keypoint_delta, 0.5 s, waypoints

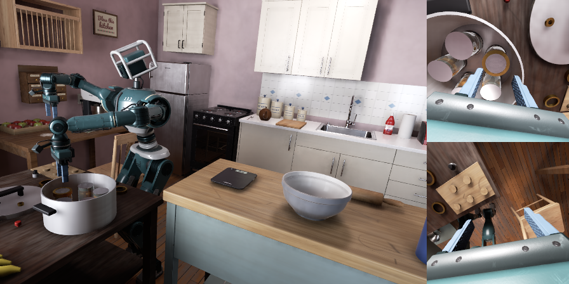R -908 346 1558, 1 100 1, -73 0 68, 100. L -569 471 1018, 0 100 0, -67 0 74, 58. Base. Camera 633, 2 27 96, 100 -8 0

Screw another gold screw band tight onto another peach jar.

R500501500 L488474617452501464550501538 B500500500
